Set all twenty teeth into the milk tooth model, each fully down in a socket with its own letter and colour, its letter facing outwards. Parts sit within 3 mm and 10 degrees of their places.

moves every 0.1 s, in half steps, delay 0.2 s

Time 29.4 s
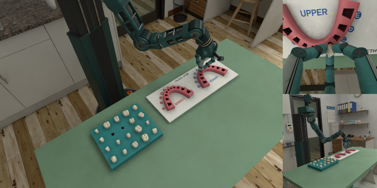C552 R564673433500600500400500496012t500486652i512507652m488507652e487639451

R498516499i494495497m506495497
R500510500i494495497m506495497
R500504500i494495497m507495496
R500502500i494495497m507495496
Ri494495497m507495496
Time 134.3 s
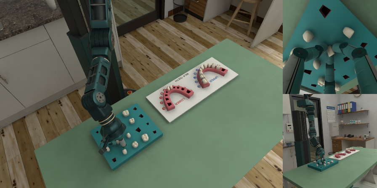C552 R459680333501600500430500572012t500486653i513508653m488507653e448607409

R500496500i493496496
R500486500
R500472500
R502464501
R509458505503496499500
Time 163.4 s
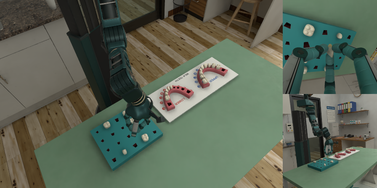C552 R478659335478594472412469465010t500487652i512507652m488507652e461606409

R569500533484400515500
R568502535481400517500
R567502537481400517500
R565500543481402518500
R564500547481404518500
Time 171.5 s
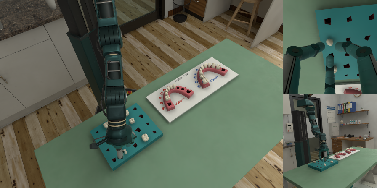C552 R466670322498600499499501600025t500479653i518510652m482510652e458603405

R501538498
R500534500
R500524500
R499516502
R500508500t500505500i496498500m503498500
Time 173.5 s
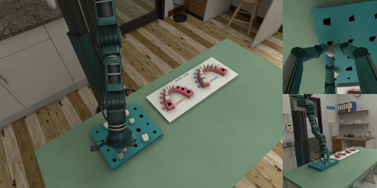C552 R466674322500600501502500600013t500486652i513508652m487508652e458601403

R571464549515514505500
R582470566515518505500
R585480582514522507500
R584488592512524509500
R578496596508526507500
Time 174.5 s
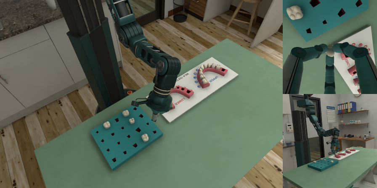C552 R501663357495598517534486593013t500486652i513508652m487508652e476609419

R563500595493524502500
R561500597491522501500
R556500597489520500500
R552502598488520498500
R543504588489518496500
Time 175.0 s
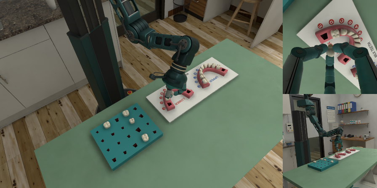C552 R520663385496599510556494583013t500486652i513508652m487508652e482614434

R532510576491512497500
R522514557492506497500
R514516537496502499500
R508512520
hold
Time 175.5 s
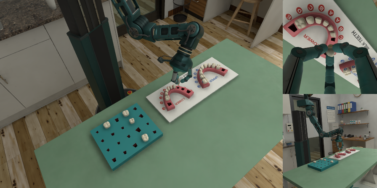C552 R530665404500600500565500576013t500486652i513508652m487508652e483618446

R500502500
hold
hold
R498512499500502500500
R498526499500504500500
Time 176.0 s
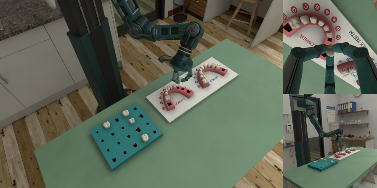C552 R530666406500600500565500576013t500486652i513508652m487508652e483618447

R496532499
R498530499
R500530500
R500528500
R500524500
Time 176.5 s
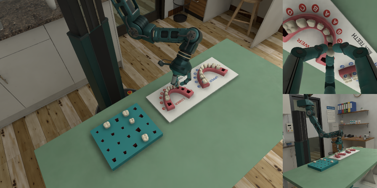C552 R530673406500600500566500575013t500486652i513508652m487508652e482618447

R502520501
R502514501
R502510501
hold
hold
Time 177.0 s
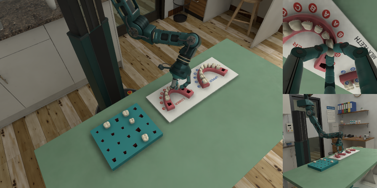C552 R530678406500600500566500575013t500486652i513508652m487508652e482618448

Rt500504498i494496497m505497497
Rt500501499i498499499m502499499
Rt500499500i501500500m499500500
Rt500499500i501501500m499501500
Rt500498500i502501500m498501500
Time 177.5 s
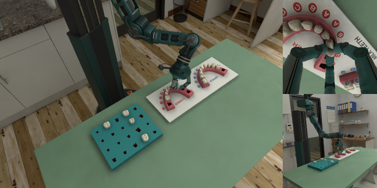C552 R530678406500600500566500575014t500486652i513508652m486508652e482618448

Rt500497500i502501500m498501500
Ri502501500m498501500
Rt500497501i503501501m498501501
R498500499t500495501i505503501m496503501
R498494499t500492501i506503501m494504501
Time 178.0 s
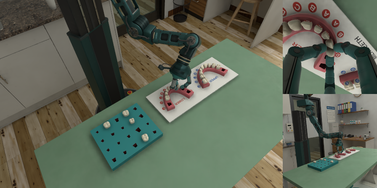C552 R530679406500600500566500575018t500483651i515509651m485509651e482618448

R498484499t500492501i506503501m493504501
R500472500t500497501i502501501m498501501
R498466499t500501500m501499500
R493464491500504500500i499499500
R484466479499508502500t500497500i502501500m498501500
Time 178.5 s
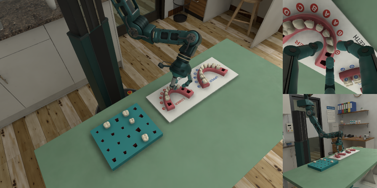C552 R530674406500600500566500575033t500475653i521512653m478512653e482619448

R466468458501512503500m497502500
R448472438504516501500i503502500
R426482428505518504500
R410494427505518504500
R400500430505516504500
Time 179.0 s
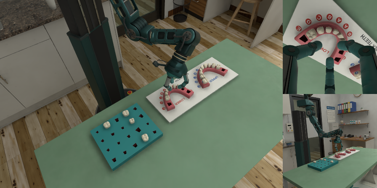C552 R523667397499600501572500569037t500473653i523513653m477513653e481618444

R397500433503516503500
R397500433501516503500
R398500435499514502500
R397500437500514500500
R395500438498514499500
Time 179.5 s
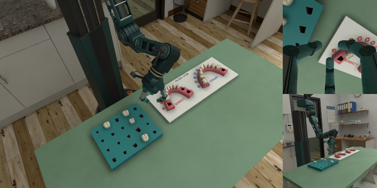C552 R494666377497600506583499556038t500473653i524514653m477514653e472619436

R390500441496512501500
R388500444494510500500
R386500450494510500500
R387500455494510500500
R400504464494508500500
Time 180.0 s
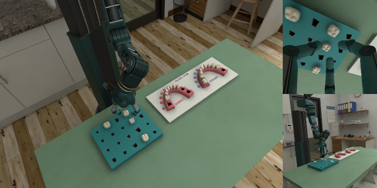C552 R466666361499600504588499547038t500473653i524514653m477514653e462619430

R422508474494506500500
R448514485
R469514493
R486510497
hold
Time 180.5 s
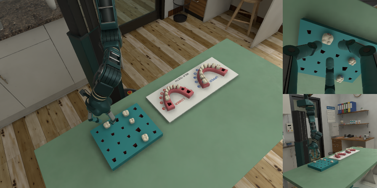C552 R445668354500600501591499542038t500473653i524514653m477514653e454618426

hold
hold
R500512500498502499500
R500526500498504499500
R500536500500504500500
R500540500
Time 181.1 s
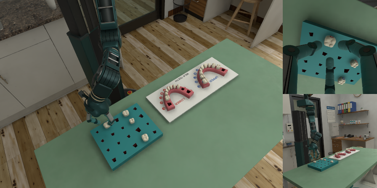C552 R443670353500600500591500542038t500473653i524514653m477514653e453618426

R502536501
R502530501
R500520500
R500512500t500503500i497498500m503499500
R500504500t500506500i495497500m504497500
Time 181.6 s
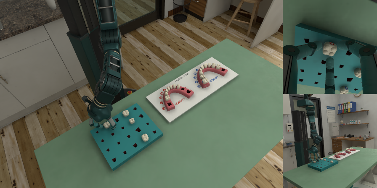C552 R444678354500600500592500540038t500473653i524514653m477514653e453618426

hold
Rt500506500i495497500m505497500
Rt500500499i495497500m505497500
Rt500502499i498499499m501499499
Rt500505498i494497497m505497497
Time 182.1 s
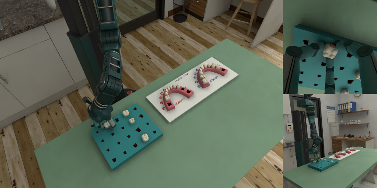C552 R443680354500600500592500540029t500478653i520512653m481511653e453618426

Rt500509497i491495495m508495495
hold
R500496500
R502486501
R500472500
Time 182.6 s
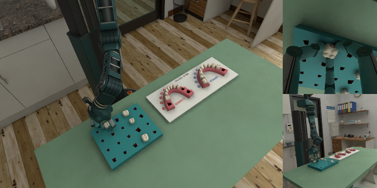C552 R443680353500600500592500540026t500479652i519511652m482510652e453618426

R502464501
R513458500500496500500
R530456500501488503500
R558456504502474501500
R585458507502462501500
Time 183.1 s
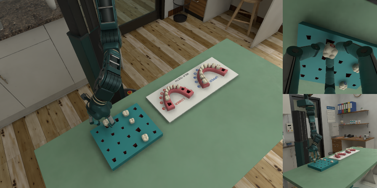C552 R444673353500600500591500541026t500479652i519511652m482510652e453618427

R606466517504450499500
R620474527504442499500
R624486539505438498500
R621494546505436498500
R618500549503434499500
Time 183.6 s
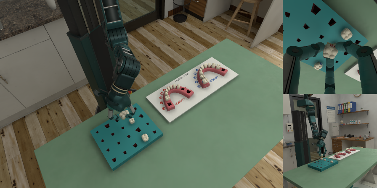C552 R467663357499600502570499571026t500479652i519511652m482510652e460619430

R618500551499434497500
R616500555499434497500
R612502556498436495500
R594506551498446495500
R573512544498456495500
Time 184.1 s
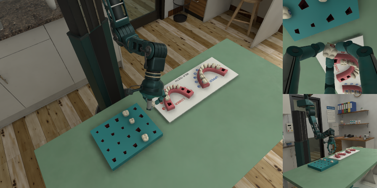C552 R496663369497600502524498597026t500479652i519511652m482510652e467621439

R549516530499470496500
R529516519501482498500
R512510509501492498500
hold
hold
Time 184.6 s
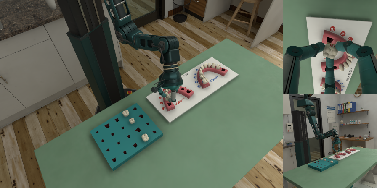C552 R516665380499600500483500598026t500479652i519511652m482510652e469622444

hold
R501512498
R501524498
R499530497
R500530500
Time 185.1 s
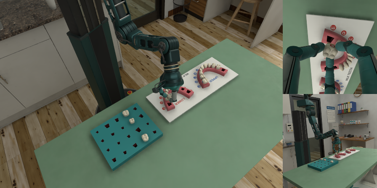C552 R517667380500600500481500598026t500479652i519511652m482510652e468622444

R500530500
R499528502
R500524500
R500520500
R500514500
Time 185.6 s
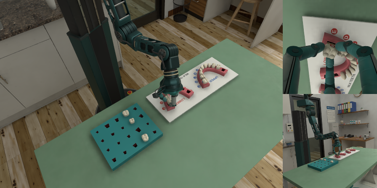C552 R517674380500600500481500598026t500479652i519511652m482510652e468622445

R500510500
hold
hold
Rt500505498i494496498m506497498
Rt500502499i498498499m502499499
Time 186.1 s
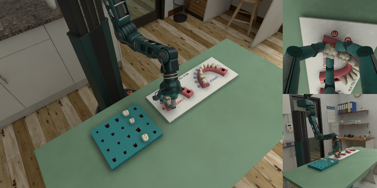C552 R517678380500600500481500598026t500479652i519511652m482510652e468622445

Rt500499500i501500500m499500500
Rt500499500i501501500m499501500
Rt500498500i502501500m499501500
Rt500498500i502501500m498501500
Rt500497500i503502500m497502500
Ri504502500
hold
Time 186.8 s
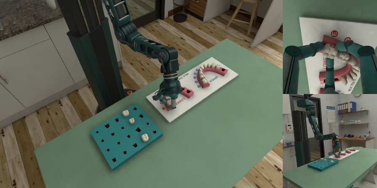C552 R517678380500600500481500598030t500477653i521512652m480511652e468622445

Ri503502501
Rt500497500i504502501m498501500
R500492500t500496500i501501500m498501500
R500482500t500497500m498501500
R500472500m498501500
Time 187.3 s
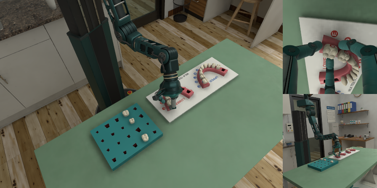C552 R517678380500600500481500598039t500473653i526515652m477513652e468623445

R501464498
R493464491498502499500
R480468480498504499500t500503500i499499500m502499500
R455470465498508499500t500505500i497498500m504498500
R433472450498510499500
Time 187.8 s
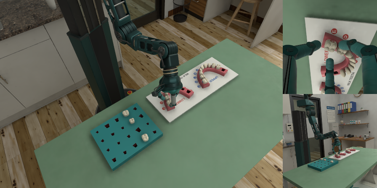C552 R516670379500600499482501598042t500471653i525515652m475515652e468622444

R409482446500512500500t500501500i499500500m501500500
R394492447501512503500t500504499i496498499m504498499
R386498450501512503500t500501500i499499500m501499500
R387502453502512501500t500502499i498499499m502499499
R403506463500512500500t500499501i500500501m499500501
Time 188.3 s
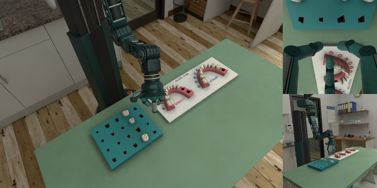C552 R494666366500600499491501600032t500477652i522512652m479512652e463623441

R421510471499510502500
R446514485499506502500
R467514490500504500500t500499500
R486510497
R496502499
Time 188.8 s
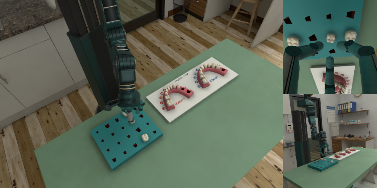C552 R473668358500600500499500600032t500476653i521512653m479512653e456623439

hold
hold
R500514500
R500528500
R499538502
R499540502
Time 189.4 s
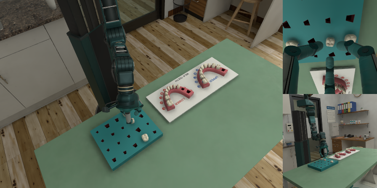C552 R472670358500600500500500600033t500475653i521512653m479512653e456623439

R499536502
R500530500
R500520500
R500512500t500504500i497499500m503498500
R500506500t500506500i496497500m505497500
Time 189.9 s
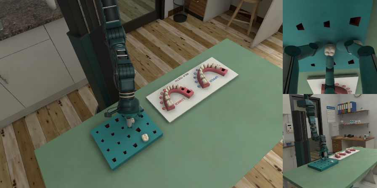C552 R472680358500600500500500600033t500475653i521512653m479512653e456623440

Rt500506500i496497500
Rt500506500i496497500m505497500
Rt500506500i495497500m505497500
Rt500502499i497498499m503498499
Rt500505497i493496496m507496496
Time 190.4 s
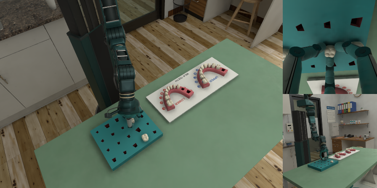C552 R472680358500600500500500600022t500482653i517510653m483510653e456623440

Rt500507496i491495495m509495495
hold
R499496502t500506497
R501486503
R500472500
R502464501500502500500
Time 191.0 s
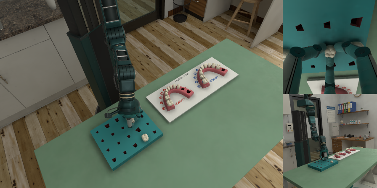C552 R472680358500600500500500600020t500483652i517510652m484509653e456623440

R512458502500504500500
R528456506503508499500
R553456517506516496500
R578458532510524495500
R597466548513534494500
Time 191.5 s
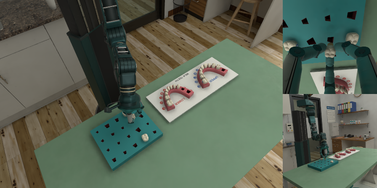C552 R475671359501600500503500600020t500483652i517510652m484509652e457623439

R607474562515540493500
R608484571515544495500
R604494576512546496500
R603500580507548498500
R598500580503548499500
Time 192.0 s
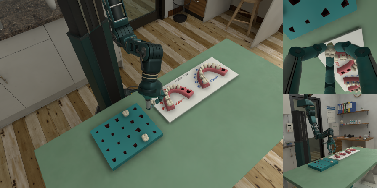C552 R497663370507599508530490595020t500483652i517510652m484509652e466621437

R597500580498546499500
R591502578494544500500
R575508570491538501500
R557512559491528501500
R537514543494518500500
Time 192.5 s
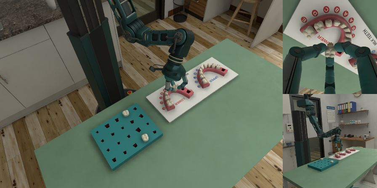C552 R525663394512599505569488571020t500483652i517510652m484509652e479618442

R523514525496510501500
R509510510498504499500
R503504503
hold
hold
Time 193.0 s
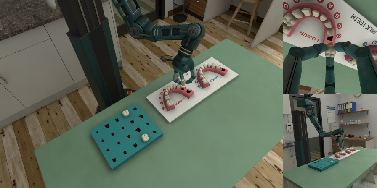C552 R535666403511599496580493560020t500483652i517510652m484509652e484617446

R503512499504500508500
R507524498506502517500
R507530498506502517500
R505530498504502512500
R503528499
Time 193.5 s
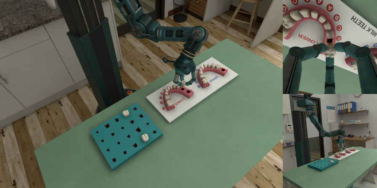C552 R535669403506600499580496560020t500483652i517510652m484509652e487615444

R500524500499500502500
R497522501
R500520500
R500516500
R500512500
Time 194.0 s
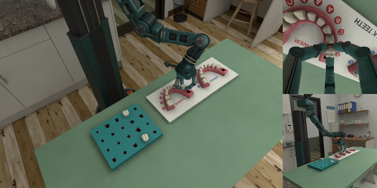C552 R536676403500600500581500559020t500483652i517510652m484509652e491613443

hold
hold
Rt500504498i494496497m506497497
Rt500501499i498499499m502499499
Rt500499500i501500500m499500500
R500502500t500499500i501501500
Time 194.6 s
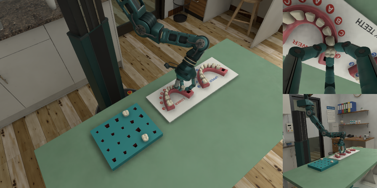C552 R536678403500600500581500559020t500482652i517510652m484509652e491613443

Rt500498500i502501500m498501500
Rt500497500i502501500m498501500
Rt500496500i504502500m496502500
Rm496503500
Ri504502501m496503501
Ri503502501m496502501
